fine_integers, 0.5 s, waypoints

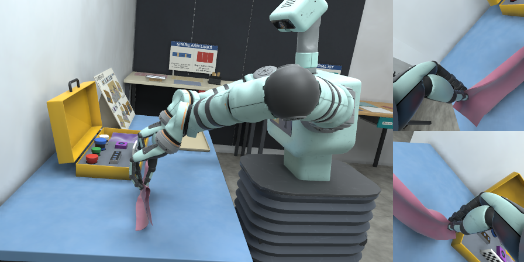R 514 25 123, 4 0 -100, 100 -3 4, 0, tips 14 33 105, 20 42 105, 3 38 105. L 520 210 122, -1 0 -100, -100 3 1, 0, tips 12 -32 106, 17 -44 106, 3 -42 106. Base. Camera 521 972 488, -15 -95 -28, -99 13 11
51365,2480,12267,22393,21624,376,0,1397,3305,10533,1990,4150,10539,343,3791,10535,52036,21026,12166,21820,-22501,-27,0,1151,-3244,10569,1661,-4355,10586,257,-4197,10615,0,0,0

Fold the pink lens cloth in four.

54237,2425,14278,22551,21778,144,0,1386,5105,9850,1703,3167,10094,427,3313,10217,54920,20921,14215,21837,-22504,-13,0,1381,-5088,9893,1632,-3143,10092,370,-3521,10250,2,11,0
